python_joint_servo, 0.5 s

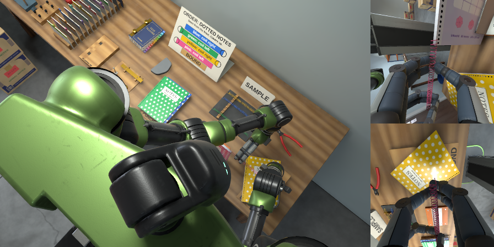R joints -20 -22 115 -15 -56 -155, 379 -141 144, 0 1 -100, -100 2 0, 0, tips 0 -1 143, 12 3 146, -12 6 146. L joints -28 26 54 9 -100 -155, 383 -20 164, -88 5 -47, 47 -2 -88, 7, tips 0 12 144, 12 -12 146, -12 -12 146. Torso joints 826. Base. Camera 31 -53 1336, 26 23 -94, 65 -76 -1
right.servo_j([-0.341, -0.378, 2.008, -0.270, -0.982, -2.706])
right.gripper.move(0.000)
right.move_thumb(0.000, -0.001, 0.143)
right.move_index(0.012, 0.003, 0.146)
right.move_middle(-0.012, 0.006, 0.146)
left.servo_j([-0.496, 0.451, 0.950, 0.156, -1.753, -2.701])
left.gripper.move(0.007)
left.move_thumb(0.000, 0.012, 0.144)
left.move_index(0.012, -0.012, 0.146)
left.move_middle(-0.012, -0.012, 0.146)
torso.move(0.826)
base.move(0.000, 0.000, 0.000)

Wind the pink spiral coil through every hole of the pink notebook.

right.servo_j([-0.342, -0.379, 2.009, -0.270, -0.982, -2.705])
right.move_thumb(0.000, -0.004, 0.144)
right.move_index(0.012, 0.004, 0.146)
left.servo_j([-0.476, 0.569, 0.680, 0.205, -1.726, -2.739])
left.gripper.move(0.009)
left.move_thumb(0.000, 0.014, 0.144)
left.move_index(0.012, -0.014, 0.146)
left.move_middle(-0.012, -0.013, 0.146)
